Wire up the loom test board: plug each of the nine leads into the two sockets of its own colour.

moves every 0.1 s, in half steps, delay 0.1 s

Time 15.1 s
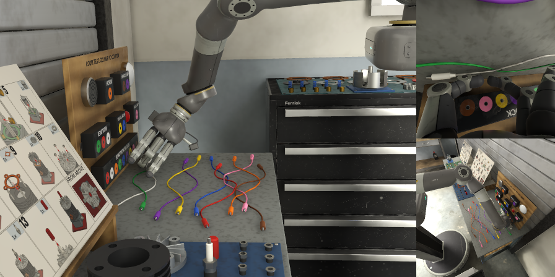C514 R450600572437574478510480403005t500484658i530624658m500513660r470624658e518484516

R536500494
R536500496
R536500496
R536500496e500494492
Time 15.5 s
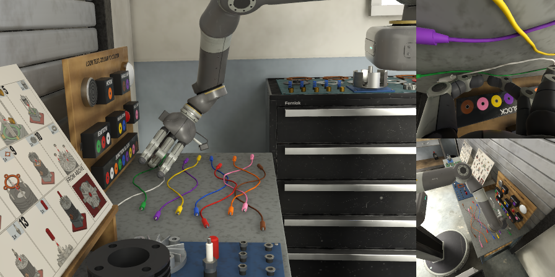C514 R458600571436574478510480403005t500484658i530624658m500513660r470624658e518481515

R536500496
R536500496
R536500498
R532500498
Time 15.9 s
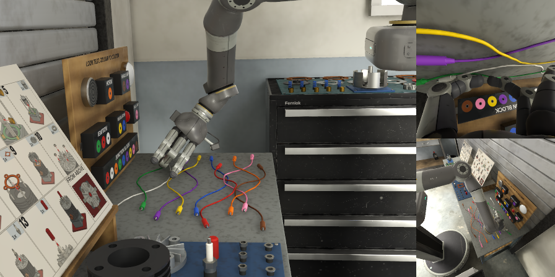C514 R466600570436574478510480403005t500484658i530624658m500513660r470624658e518480515

R518496498
R504490500t500496500m500504500
R496480500t500495500m500505500
R500468500
